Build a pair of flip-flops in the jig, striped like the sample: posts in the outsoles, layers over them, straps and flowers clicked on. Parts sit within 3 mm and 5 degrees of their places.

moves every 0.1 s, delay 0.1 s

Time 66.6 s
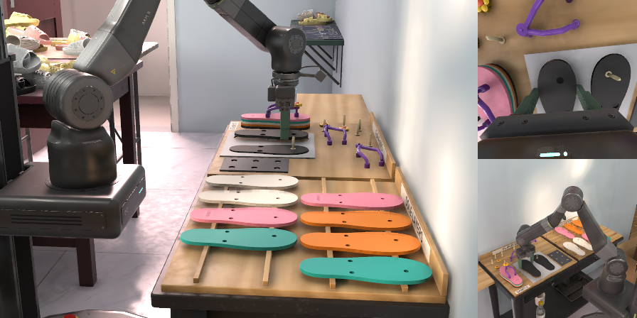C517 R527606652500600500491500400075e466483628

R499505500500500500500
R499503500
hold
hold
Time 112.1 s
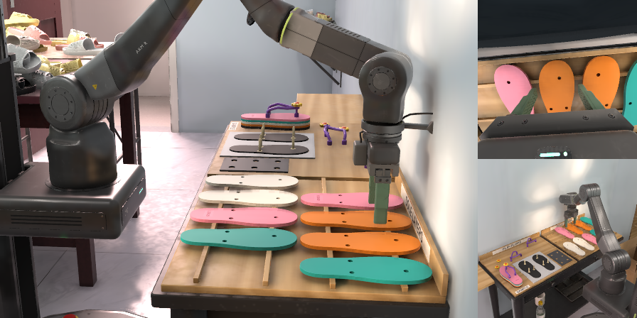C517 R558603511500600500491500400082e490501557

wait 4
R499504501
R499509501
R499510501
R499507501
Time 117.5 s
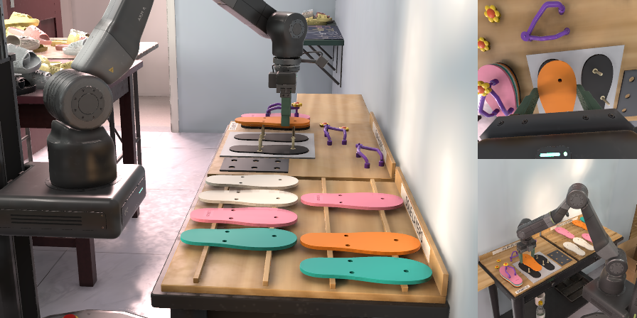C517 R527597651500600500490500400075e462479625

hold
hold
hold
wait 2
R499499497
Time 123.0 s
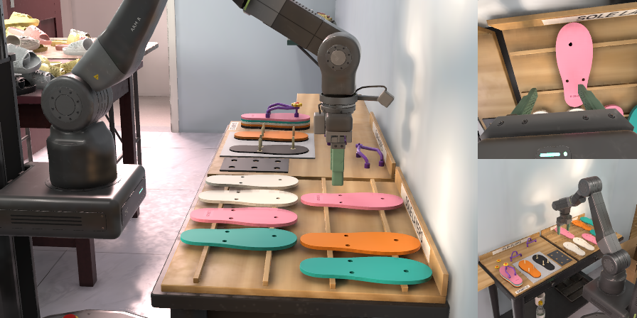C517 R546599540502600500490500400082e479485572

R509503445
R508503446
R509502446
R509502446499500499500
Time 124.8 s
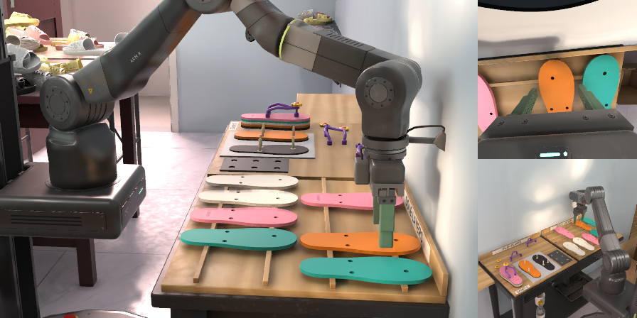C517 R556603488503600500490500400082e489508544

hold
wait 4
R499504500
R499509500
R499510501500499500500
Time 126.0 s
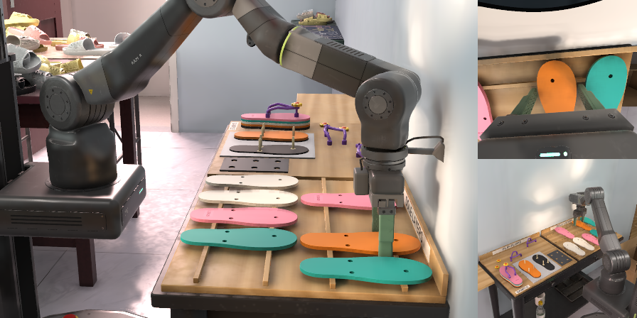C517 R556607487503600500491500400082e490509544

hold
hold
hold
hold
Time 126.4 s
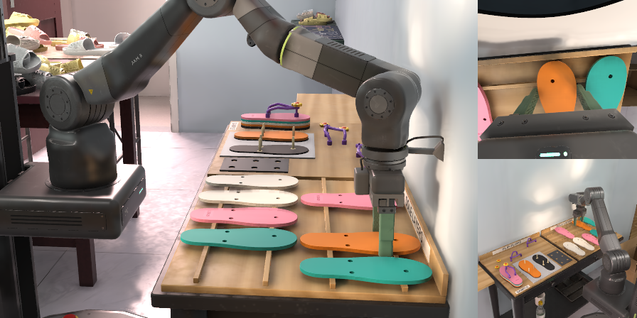C517 R556607488503600499491499400075e490509544

hold
R499499501500500500494
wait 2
R499492501
R499484501
R499480501
R499481502
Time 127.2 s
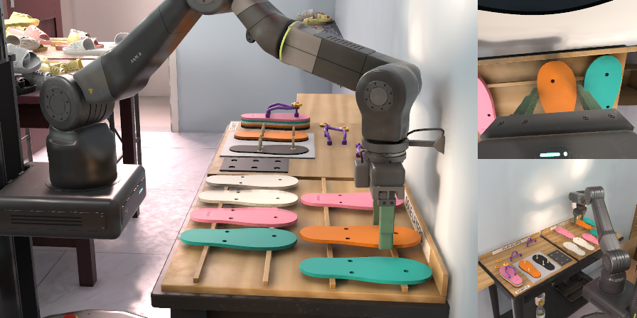C517 R556602488503600499491499400075e489507545

R498484508
R496487516
R493489529
R490492541
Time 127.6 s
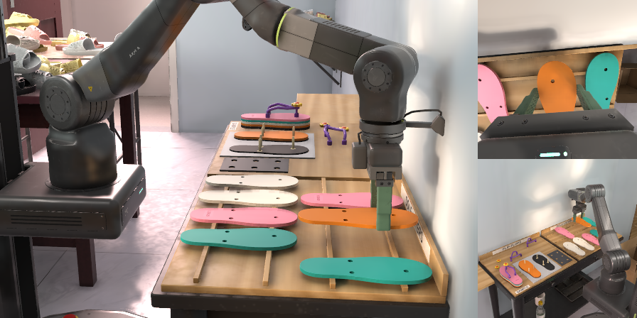C517 R554597494503600499491499400075e486501549

R489493549
R488495552
R488496553
R487497554
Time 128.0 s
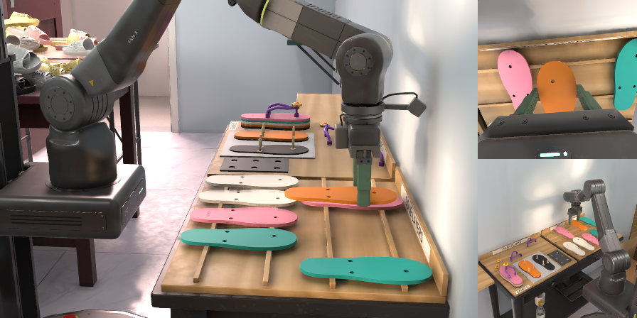C517 R550595516503600499491499400075e481490561

R487498554
R487499553
R488499553
R488499553
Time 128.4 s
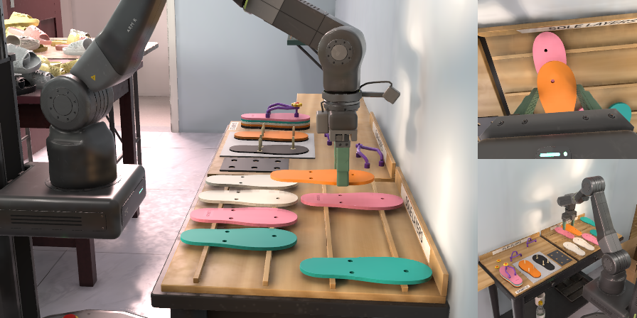C517 R544594538503600499491499400075e475482573

R488499553
R487499553
R487499553
R487499553
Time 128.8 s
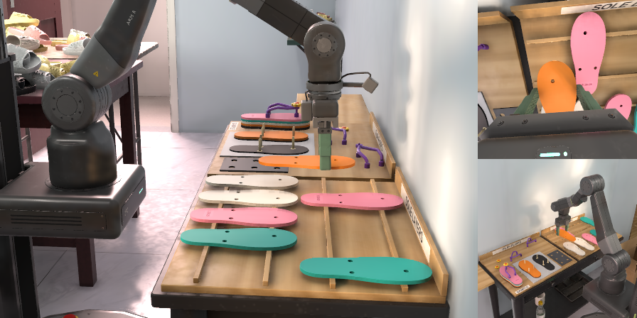C517 R539594561503600499491499400075e469477584

R488499553
R488499553
R488500552
R487500552500500500500
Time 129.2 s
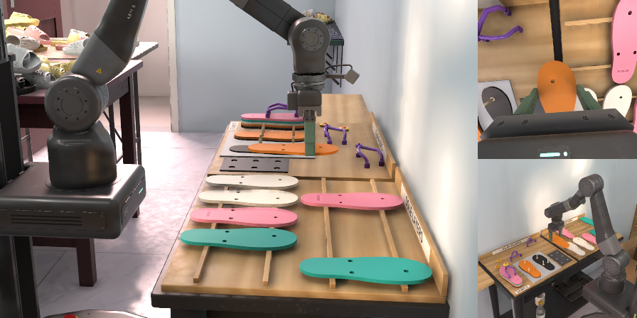C517 R534594584503600499491499400075e464474594

R487500552
R487500553
R488500553
R488501551
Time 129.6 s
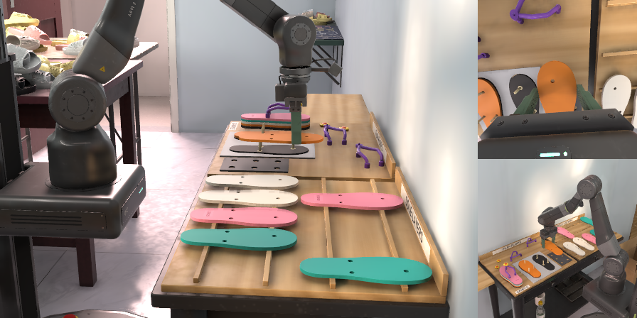C517 R529595606503600498491498400075e460473604

R489503546
R490505540
R493506528
R495506516
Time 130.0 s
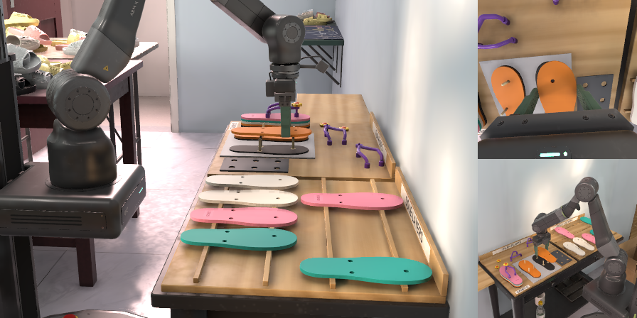C517 R525597623503600498491498400075e459473611

R498504507
hold
hold
hold
hold
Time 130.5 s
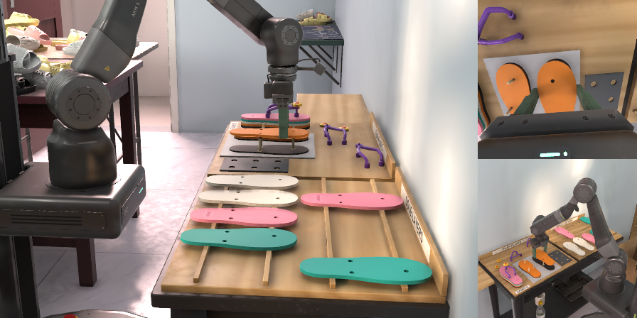C517 R525598625503600499491499400075e459474612

R499499499
R499499497
hold
hold
hold
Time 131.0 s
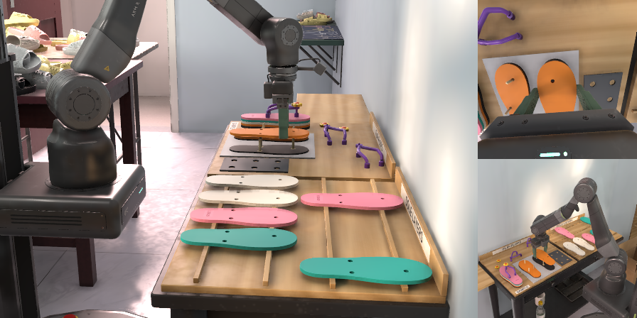C517 R525598625503600499491499400075e459474612

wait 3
R499502499
R499505500
R499506500
R499507500
R500510499
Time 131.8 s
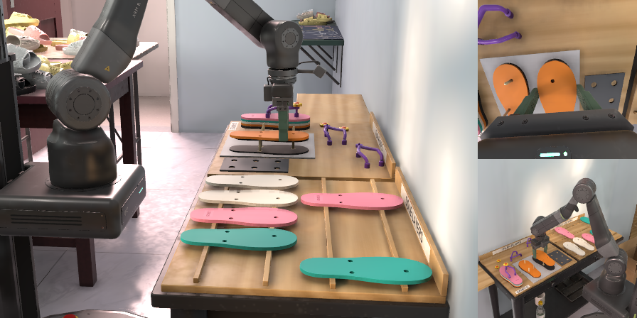C517 R525600625503600499491499400075e461475613

R500513499
R499514499
R499512499
R499507499
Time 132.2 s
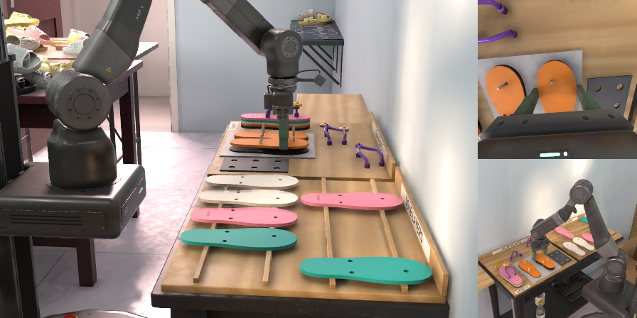C517 R525606625503600499491499400075e464477615

R499502500
hold
hold
R499499499500500500510
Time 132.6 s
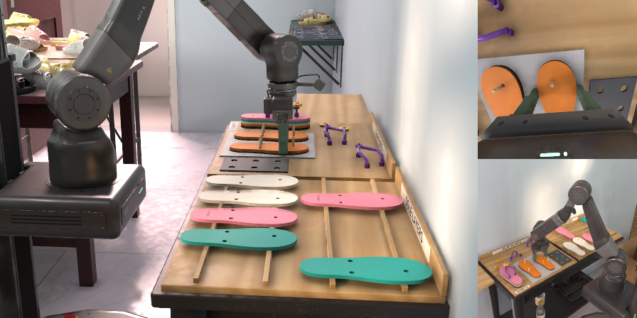C517 R525607625503600499491499400075e465478615

hold
hold
hold
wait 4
R499493499500500500497
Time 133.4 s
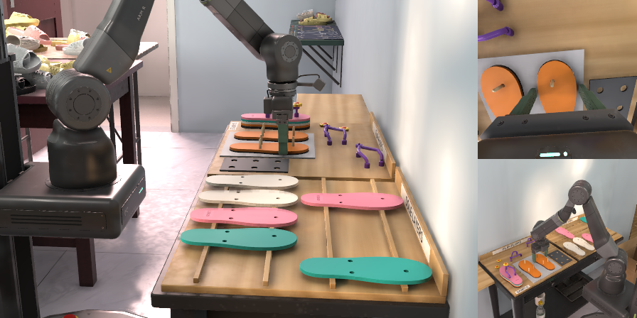C517 R525607625503600499491499400085e464477615

R499486496
R498485489
R495489479
R493493466
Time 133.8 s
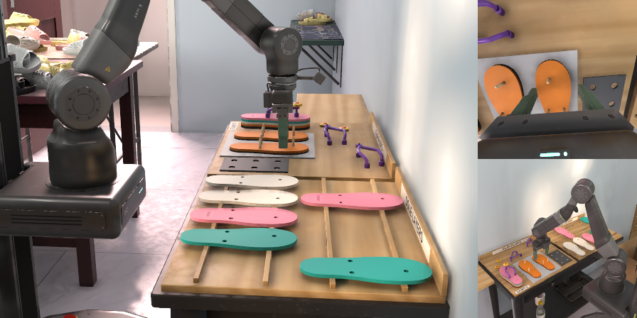C517 R524602620503600499491499400082e461475611

R491495454500501501500
R490497448
R489498446500500501500
R489500446
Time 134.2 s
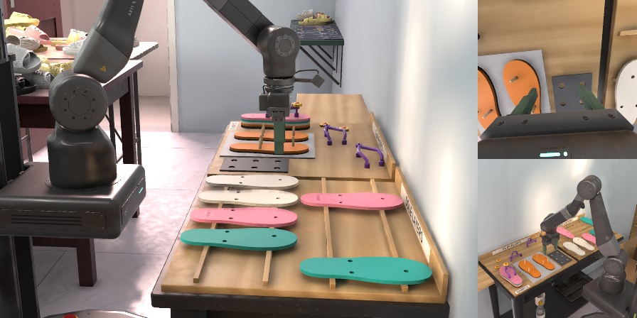C517 R520601599502600499491499400082e459472601

R489501446500500501500
R490501446
R490501447500500501500
R491502452
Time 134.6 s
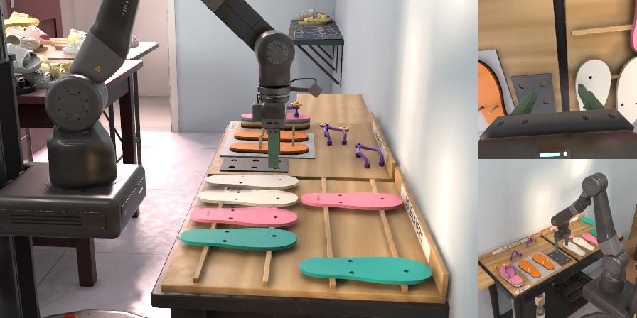C517 R516601576501600500491500400082e459471591

R492502459
R494502470
R496501481
R498501491
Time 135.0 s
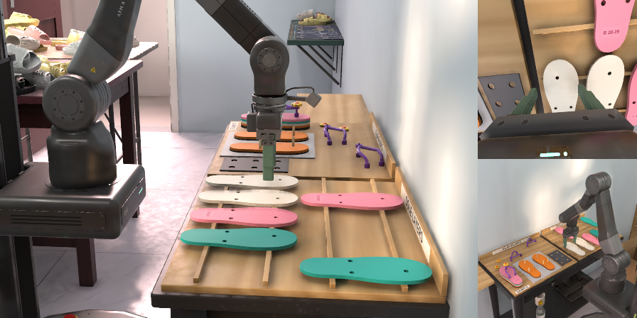C517 R514602563500600500491500400082e460472585

hold
hold
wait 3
R499499501
hold
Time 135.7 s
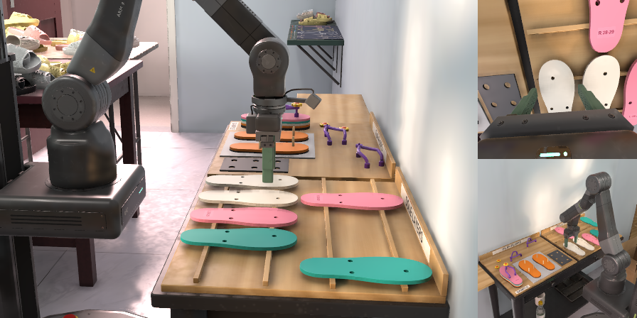C517 R514603562500600500491500400082e460472584

hold
hold
R500500500
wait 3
R499505500
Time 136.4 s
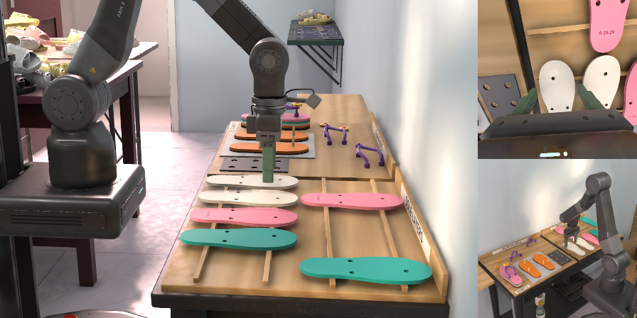C517 R514603562500600500491500400082e460472584

R499510500
R499510500500500501500
R500507500
hold
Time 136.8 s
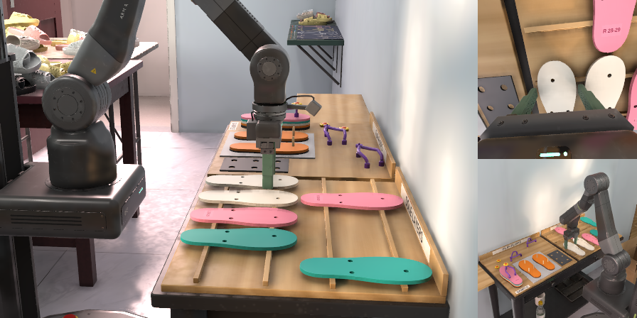C517 R514607562499600500491500400082e463473584

R499501500
hold
R499500500500500500489
hold
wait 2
